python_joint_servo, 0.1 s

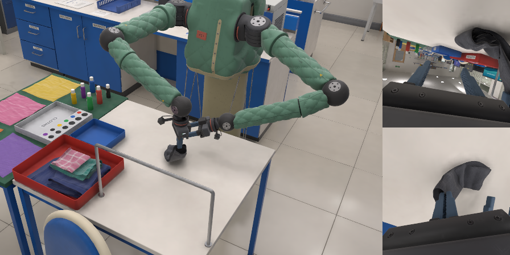R joints 93 7 -107 86 95 -76 -58, 753 179 139, -3 -4 -100, -70 -71 5, 3. L joints 69 65 -105 127 -125 1 -174, 593 124 104, 34 -87 -36, 93 37 -1, 69. Torso joints 729. Base. Camera 2056 918 1242, -74 -39 -56, -49 87 4
right.servo_j([1.621, 0.129, -1.870, 1.503, 1.659, -1.324, -1.011])
right.gripper.move(0.003)
left.servo_j([1.205, 1.134, -1.825, 2.212, -2.178, 0.009, -3.036])
left.gripper.move(0.069)
torso.move(0.729)
base.move(0.000, 0.000, 0.000)

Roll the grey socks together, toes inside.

right.servo_j([1.623, 0.130, -1.868, 1.504, 1.659, -1.325, -1.009])
right.gripper.move(0.000)
